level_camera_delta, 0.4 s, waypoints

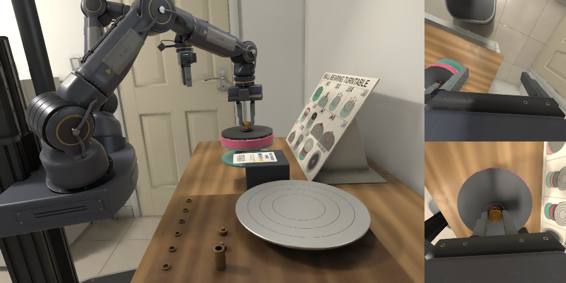R 102 196 897, 0 100 0, 97 0 -24, 29. L -107 63 1108, 0 100 0, -20 0 98, 110. Base. Camera 329, -2 28 96, 100 8 0

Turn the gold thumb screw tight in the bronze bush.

R500500501500486500514 L500500500 B500500500
